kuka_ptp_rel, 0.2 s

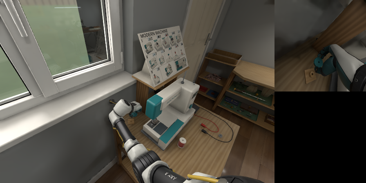R joints 35 3 62 -41 -73 69, 596 -373 773, 6 -16 -98, 42 -89 17, 37, tips 15 20 124, 24 71 125, 6 73 125, -9 41 62, -22 40 56. Torso joints 302. Base. Head -33 34. Camera 101 -51 1415, 66 -45 -61, -54 -84 4

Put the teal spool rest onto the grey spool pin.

PTP_REL {A1 -3.81, A2 -0.95, A3 6.46, A4 -4.76, A5 1.77, A6 -1.21}
GRIP(22.2)
